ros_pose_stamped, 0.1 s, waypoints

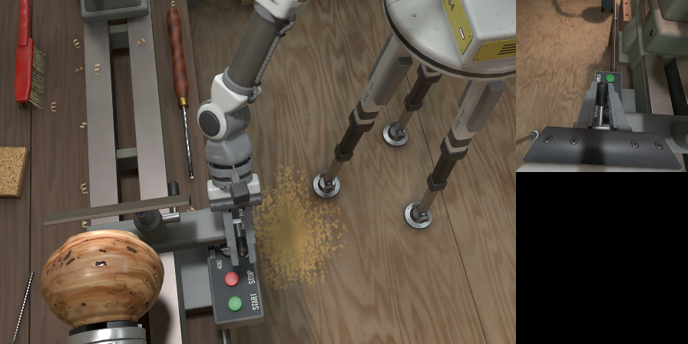R 508 418 193, 0 71 -70, 100 0 0, 18. Camera 513 634 1083, -5 -38 -92, -99 15 0
pose: {position: {x: 0.5080, y: 0.4175, z: 0.1925}, orientation: {x: -0.653, y: -0.652, z: -0.272, w: 0.273}}
gripper: {position: 0.0177}

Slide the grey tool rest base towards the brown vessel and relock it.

pose: {position: {x: 0.5071, y: 0.3735, z: 0.2204}, orientation: {x: -0.654, y: -0.652, z: -0.271, w: 0.272}}
gripper: {position: 0.0098}
